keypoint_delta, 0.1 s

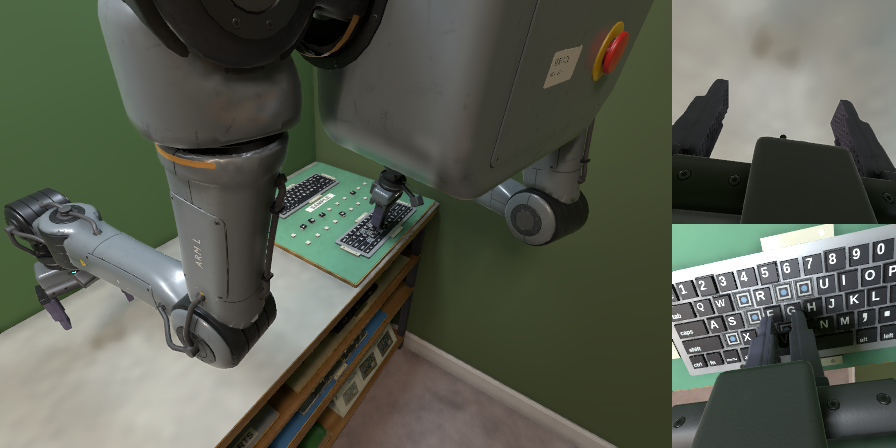R 123 553 790, -17 98 12, 60 0 80, 15. L -452 503 430, 0 100 0, 76 0 65, 94. Base. Camera 606, 0 58 81, 100 0 0

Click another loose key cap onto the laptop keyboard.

R500500498504501508495500497 L499499500 B500500500
